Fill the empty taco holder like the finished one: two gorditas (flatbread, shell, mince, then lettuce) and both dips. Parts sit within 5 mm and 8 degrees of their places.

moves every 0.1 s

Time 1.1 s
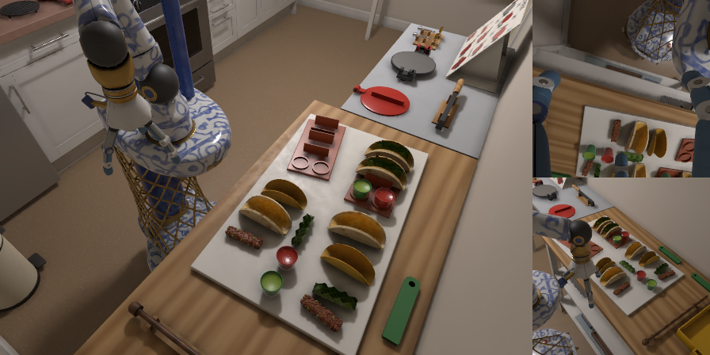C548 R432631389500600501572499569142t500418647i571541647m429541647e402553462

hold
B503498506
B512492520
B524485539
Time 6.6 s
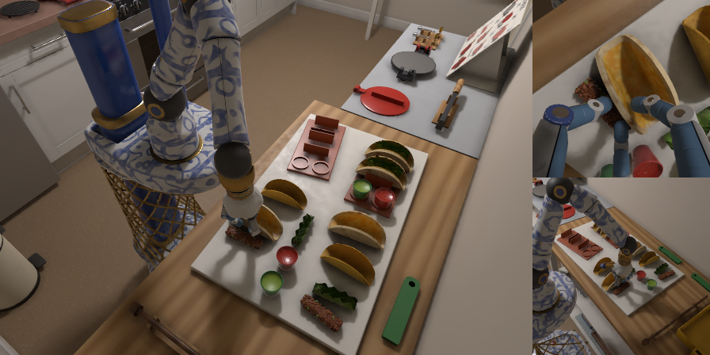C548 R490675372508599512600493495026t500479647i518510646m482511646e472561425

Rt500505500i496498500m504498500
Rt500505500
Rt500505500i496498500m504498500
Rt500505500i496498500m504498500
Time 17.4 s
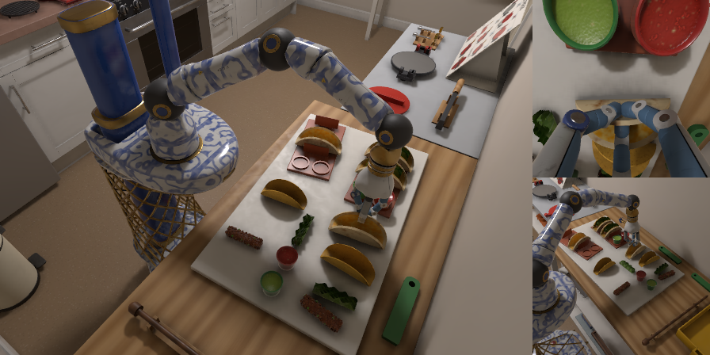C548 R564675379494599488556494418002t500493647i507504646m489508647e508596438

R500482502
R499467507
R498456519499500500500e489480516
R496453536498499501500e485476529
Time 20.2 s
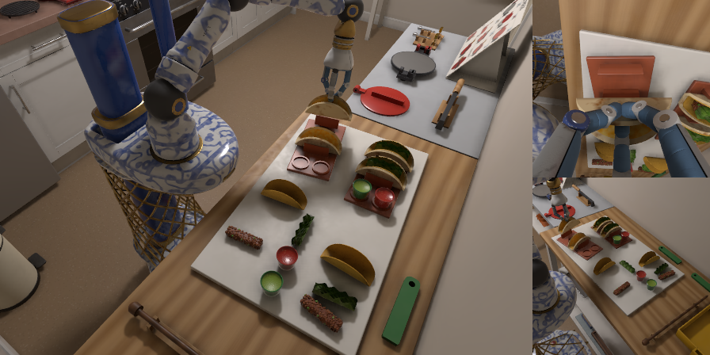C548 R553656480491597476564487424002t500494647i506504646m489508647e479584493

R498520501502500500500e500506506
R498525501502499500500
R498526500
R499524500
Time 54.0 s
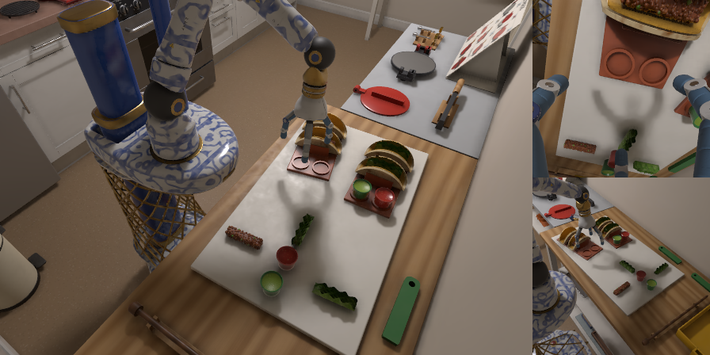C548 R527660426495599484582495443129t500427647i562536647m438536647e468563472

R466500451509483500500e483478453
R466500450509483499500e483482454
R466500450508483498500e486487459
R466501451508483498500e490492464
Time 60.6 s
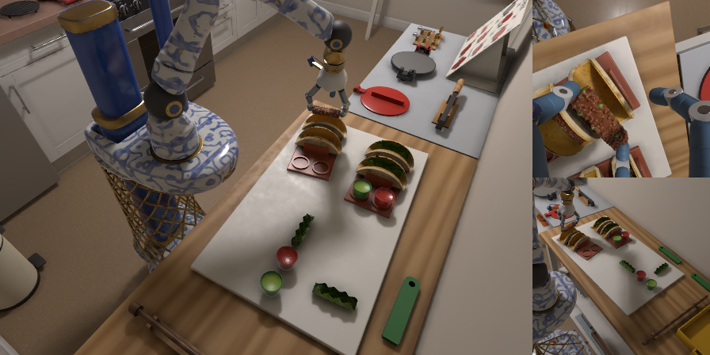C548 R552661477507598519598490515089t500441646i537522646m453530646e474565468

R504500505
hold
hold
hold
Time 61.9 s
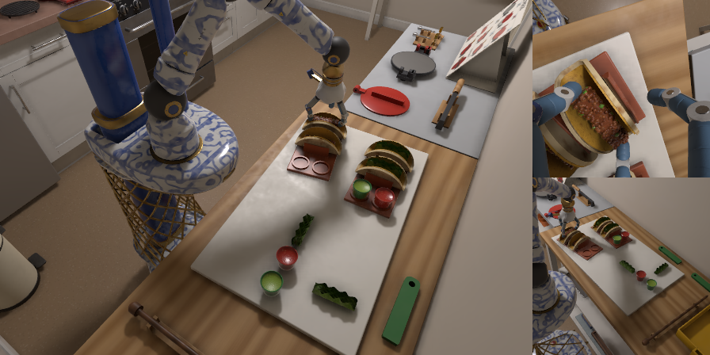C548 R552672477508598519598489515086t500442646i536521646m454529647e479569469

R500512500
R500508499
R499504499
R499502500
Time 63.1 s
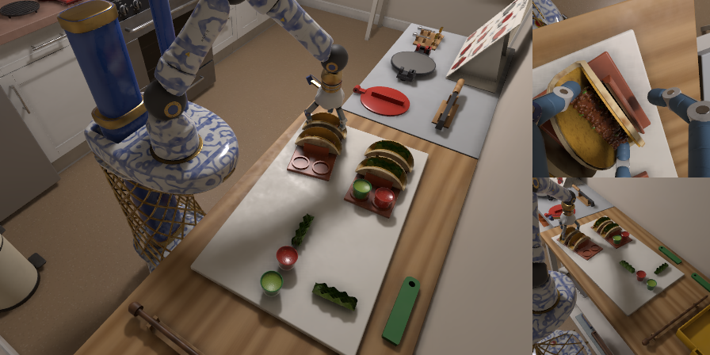C548 R553677477508598519598489515089t500440646i537521646m453530647e481570469

R501498503t500497500i503502500m498501500
R500495503t500493500i511506501m492503500
R500490501t500489500i520511501m488505500
R500478499t500489500i522512500m486506499e491494500
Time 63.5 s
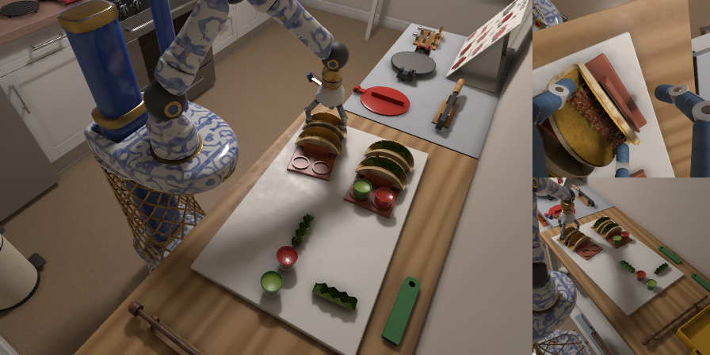C548 R553676478508598519598489515102t500435646i544526647m448532647e480570469

R499466498t500492500m492503499e486490498
R497461491499499499500t500497500
R494464481497498498500t500501500m499500500
R490475466495497496500
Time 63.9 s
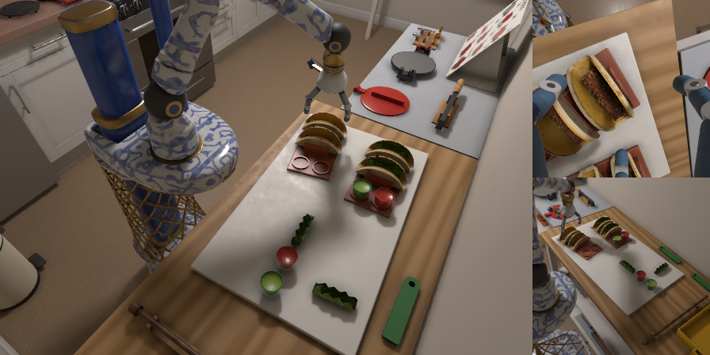C548 R552661474509598518598488517129t500426647i562536646m438536646e473564467

R487487456494496495500
R485495449493495494500
R484499448493494494500
R483500447492495494500
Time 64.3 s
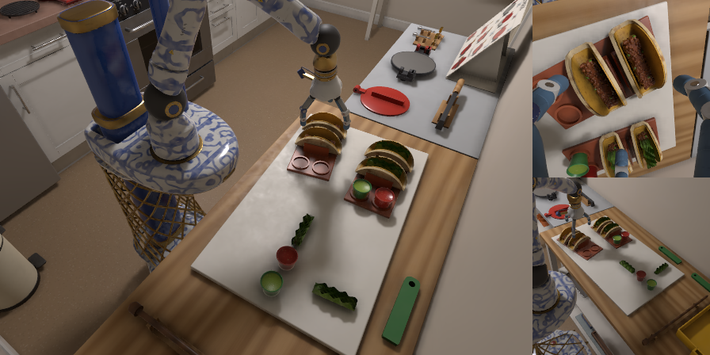C548 R546658454517598510595481525129t500427647i562536646m437537646e464558458

R484500447492495495500e483491485
R484500447491495495500e484492486
R484500447491495495500e485493485
R484500446492495494500
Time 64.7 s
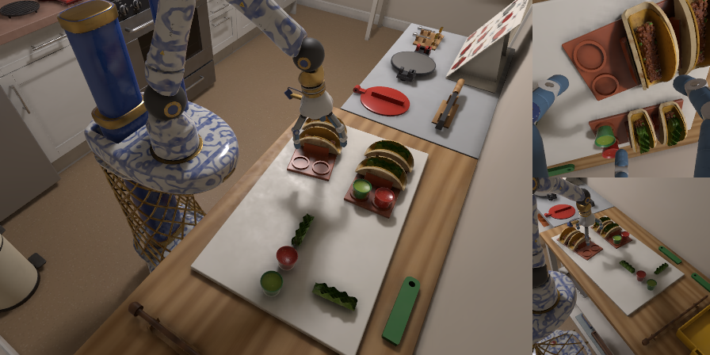C548 R539658432524597501591477534129t500427647i562536646m437537646e458554451

R484502446492495495500
R484503447491495495500
R484503447491496495500
R484503447491496495500
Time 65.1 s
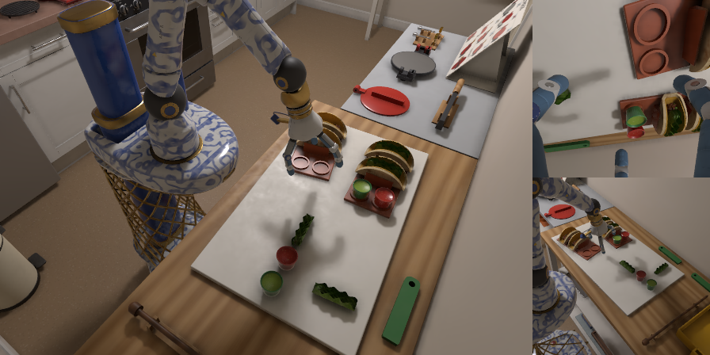C548 R533659409532594492586474544129t500427647i562536646m437537646e453553444

R484504447491496495500
R483504447491496495500
R484504448491496496500
R485504451491496496500
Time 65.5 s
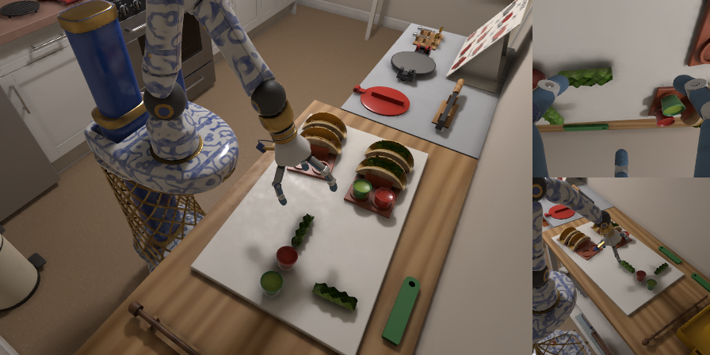C548 R526660387540590483581474552129t500427647i562536646m437537646e452553439

R487504457492496497500
R490502470494497498500
R495501485
R499500495
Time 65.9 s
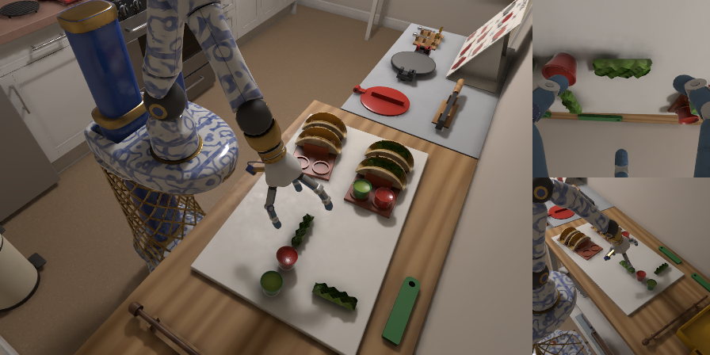C548 R522661374544587478578476557129t500427647i562536646m437537646e454553434

hold
R500500500
hold
hold
R504507499500501499500
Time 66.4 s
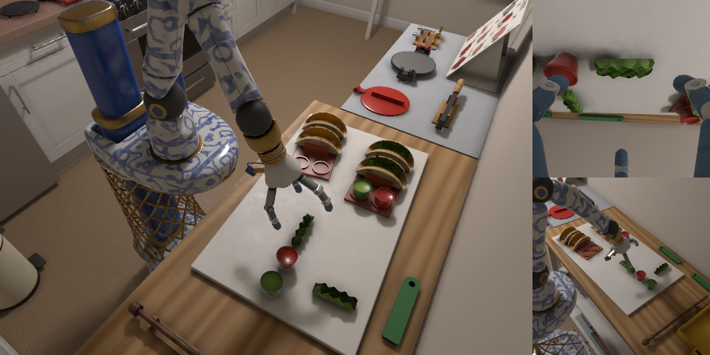C548 R522661374544587478578476557129t500427647i562536646m437537646e454553434

R508517498e518506494
R513527495500501499500e527510488
R517532494500501499500
R515531493
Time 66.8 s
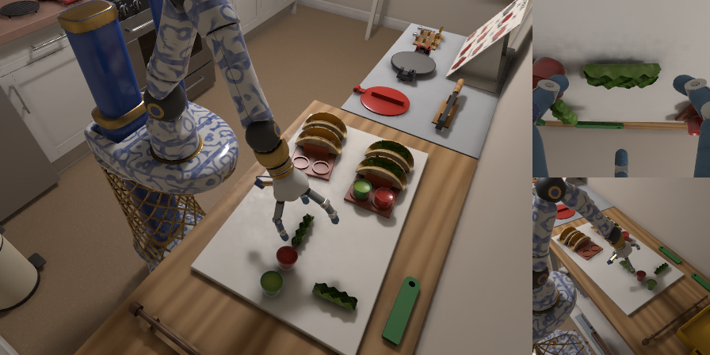C548 R528673372544587477579475556129t500427647i562536646m437537646e464557429

R512527493
R508517495
R505509498
R503503500
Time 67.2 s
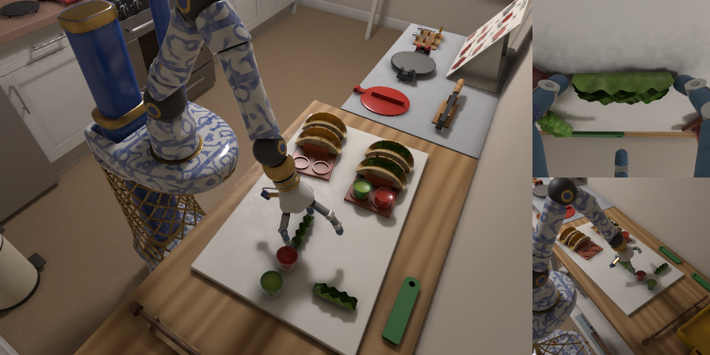C548 R531679370544587477579475556129t500427647i562536646m437537646e470561422

hold
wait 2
Rt500507500i495497500m505497500
Rt500512500i490494500m510494500
Rt500512500i489494500m511493500
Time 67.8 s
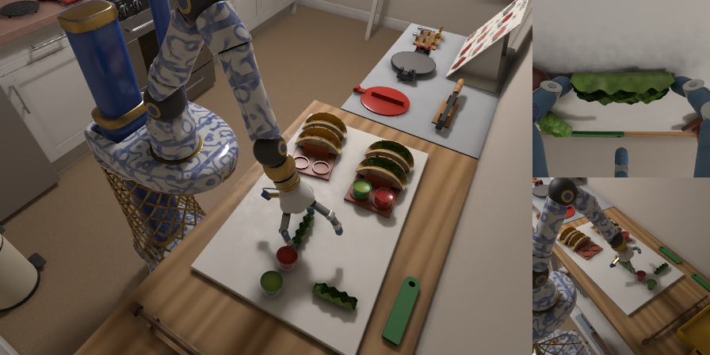C548 R531679370545586477579474556117t500434647i558533646m442534646e470561422

Rt500505500i495497500m511494500
Rt500494500i501500500m511494500
Rt500497501i496495501m502499501
Rt500501501i493495501m501499501
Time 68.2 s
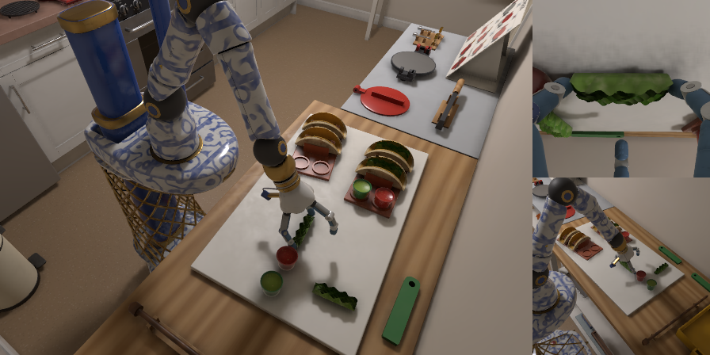C548 R531679370545586477579474556108t500432647i555532646m454527647e470561422

Rt500508500i489493500m503498500
R500498499t500508500i491494500
R500494499i493493500m504497499
R501483502500501500500
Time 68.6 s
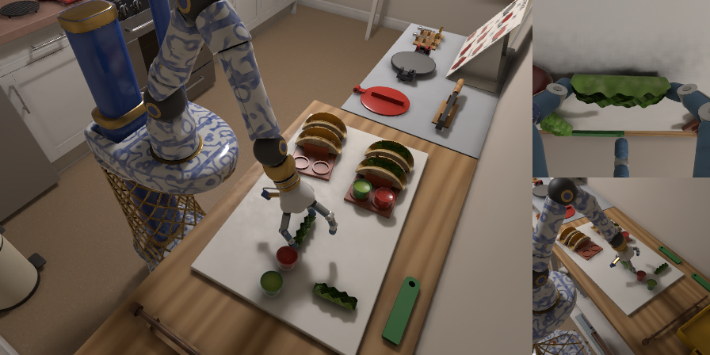C548 R532678370545586477579474556101t500435647i550532646m456525647e470561423

R501468507501503500500i495492500m501499500
R503459517502507501500
R506458528503511502500
R508462537504515503500e483491543
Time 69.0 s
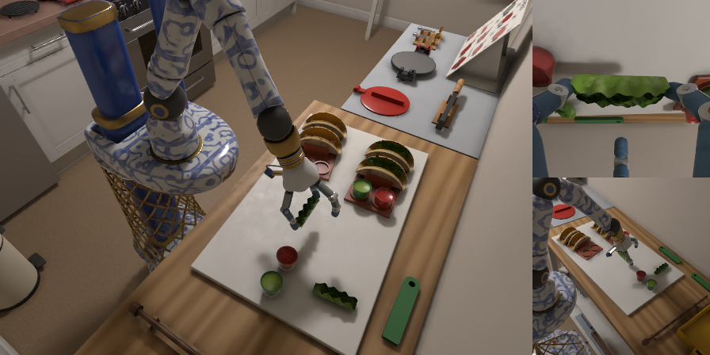C548 R533664376542588475584474548100t500435646i550531646m457525647e464556437

R509472546504519504500e486494539
R510482551504523504500e495500541
R513491557503524504500
R512497559502525504500i496492500
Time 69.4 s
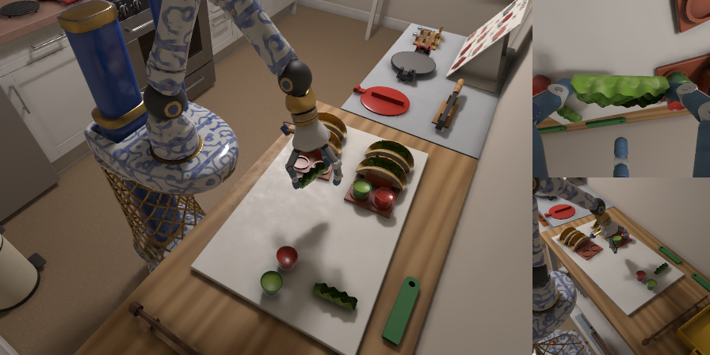C548 R536655397528591470595477519100t500435646i550531646m457524647e461556455

R512500559502525503500
R512501559501526502500
R512503559500525502500e514530555
R512504559499525502500e514534552
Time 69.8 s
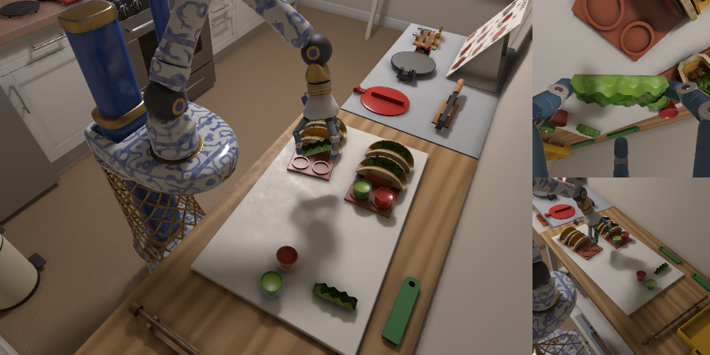C548 R541655421513592463597480484100t500435646i551530646m457524647e466565478

R512505559499525502500e514536546
R512505559498525501500
R512506559497525500500
R511506557496525500500
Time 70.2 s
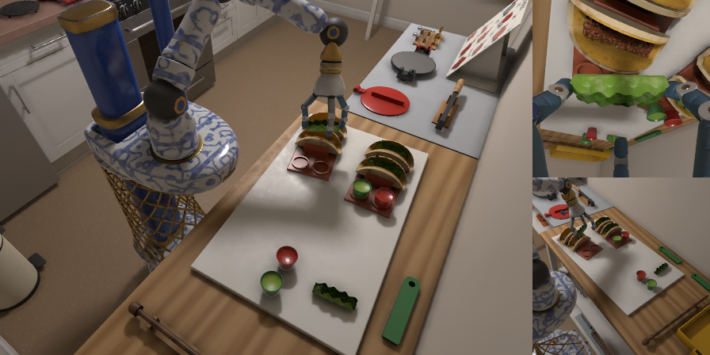C548 R545657445497590457585480451100t500435646i551530646m457524647e472581495

R511506553496523500500
R510506548495521500500
R507504534497515500500
R504503519499508500500
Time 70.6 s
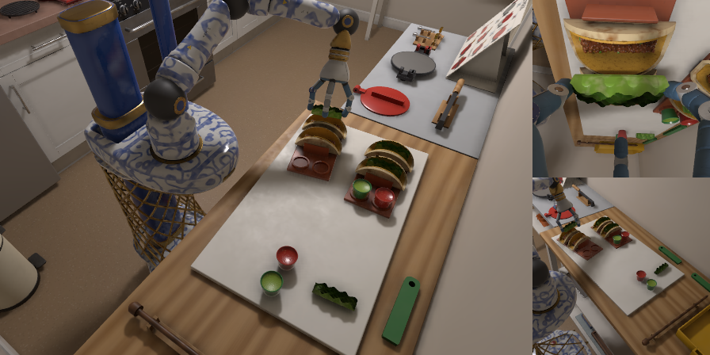C548 R548658465485587453568475431100t500435646i551530646m457524647e478594502

R502501507500503500500
hold
hold
R500500499
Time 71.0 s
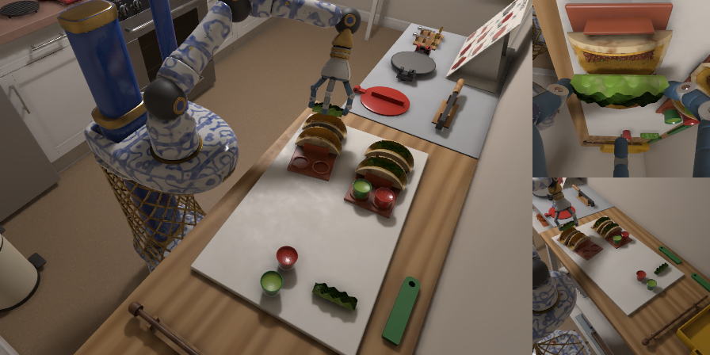C548 R549659467483587453566475429100t500435646i551530646m457524647e479595502

R500501499
R500503499
R500507499501500501500
R500512500e503508503
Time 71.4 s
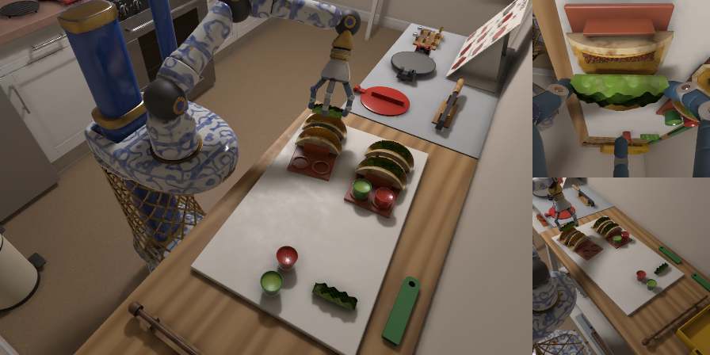C548 R549660467483587454566475429100t500435646i551530646m457524647e480595502

R500516499
R500516500
R500515500
R500512500
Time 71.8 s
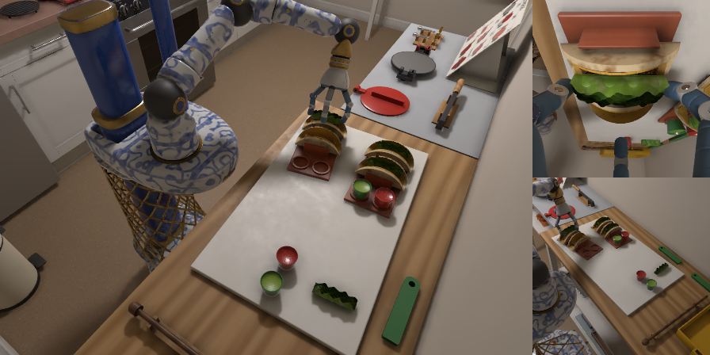C548 R549667467482587454566476429100t500435646i551530646m457524647e480599503

R500509500500500500500
R500505500
R500503500
hold
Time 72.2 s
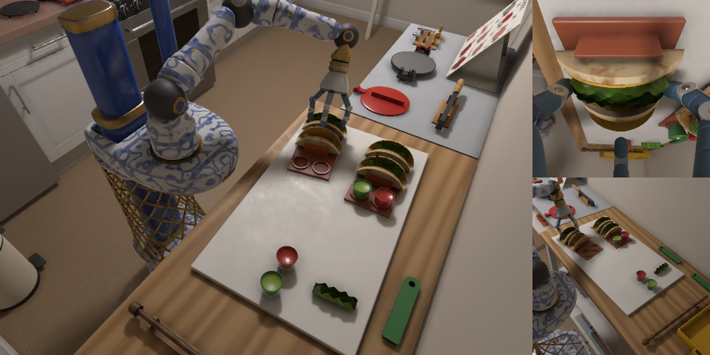C548 R549669467482587454566476429100t500435646i551530646m457524647e481600503

hold
R500500500
hold
Rt499505500i496495500
Rt500502500i499498500
R499501500t500499500i501500500
Rt500498500i501500500m499501500
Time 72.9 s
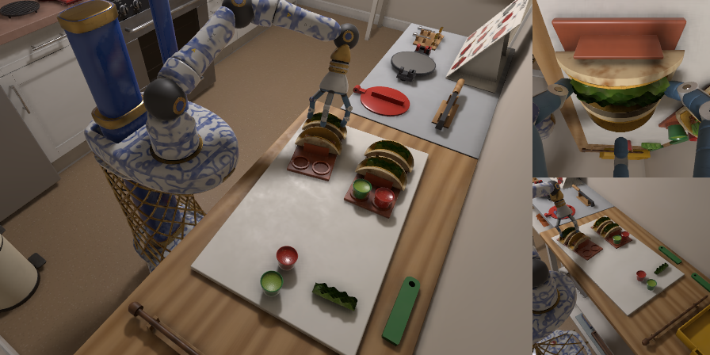C548 R549670467482587454566476429101t500434646i552531646m457524647e481600503

R500499499t500498500i501500500m498501500
R500498497t500498500i502501500m497502500
R499498496t500496500i504502500m494503500
R499496498t500493500i509505500m485509500
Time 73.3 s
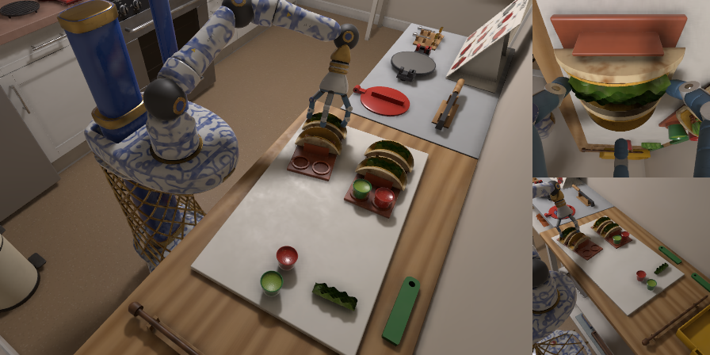C548 R549669466482587454566476429107t500431646i555532646m454526647e481600503

R499492499t500493500i509505500m483510500
R499483497t500497500i506503500
R499476491t500501500i502501500
R499478478501501500500t500503500
